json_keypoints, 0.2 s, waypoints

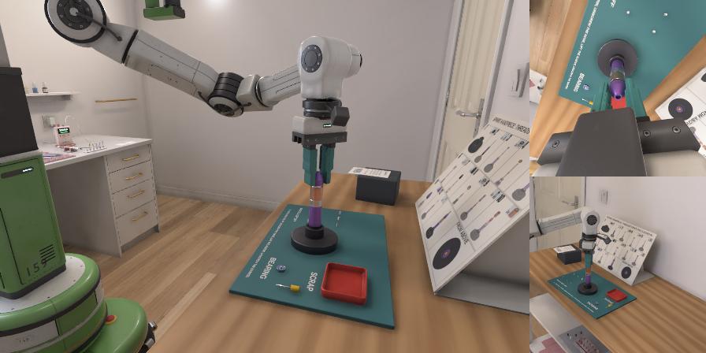R 876 6 156, 0 0 -100, 76 65 0, 25. Base. Camera 965 -584 340, -31 90 -29, 95 32 0
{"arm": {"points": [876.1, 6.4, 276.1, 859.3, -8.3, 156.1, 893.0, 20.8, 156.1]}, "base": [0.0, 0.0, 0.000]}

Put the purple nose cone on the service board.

{"arm": {"points": [875.5, 7.1, 278.7, 867.8, 0.3, 158.7, 883.3, 13.7, 158.7]}}
